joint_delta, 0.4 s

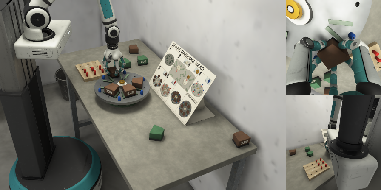R joints -22 36 131 1 13 -98, 401 142 112, 0 0 -100, -49 87 0, 57, tips 0 -39 147, 32 -11 146, 20 29 146, -20 29 146, -33 -11 146. Torso joints 822. Base. Camera 629 -1442 1082, -3 81 -58, 100 5 2

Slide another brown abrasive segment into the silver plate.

R534505493500501467485t500517493i481507491m498481493r502479493l520507491
